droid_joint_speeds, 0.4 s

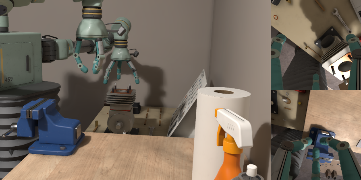R joints 123 18 -99 86 -98 116 -68, 481 -57 349, 0 0 -100, 11 -99 0, 22, tips 0 -19 146, 16 10 147, -16 10 146. L joints 92 84 -69 127 -128 138 -1, 318 413 229, 1 0 -100, 100 10 1, 142, tips 0 83 147, 71 -41 146, -71 -41 146. Torso joints 296. Base. Camera 1046 -886 494, -44 88 -21, 89 45 3

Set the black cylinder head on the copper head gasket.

[0.00, 0.00, 0.00, 0.00, 0.00, 0.00, 0.00, 0.84, 0.000, 0.000, 0.000, 0.000, 0.000, 0.000, 0.000, 0.000, 0.000, -0.19, 0.35, -0.10, -0.16, 0.06, -0.38, 0.48, 0.00, 0.000, 0.000, 0.000, 0.000, 0.000, 0.000, 0.000, 0.000, 0.000, 0.000, 0.000, 0.000, 0.000]
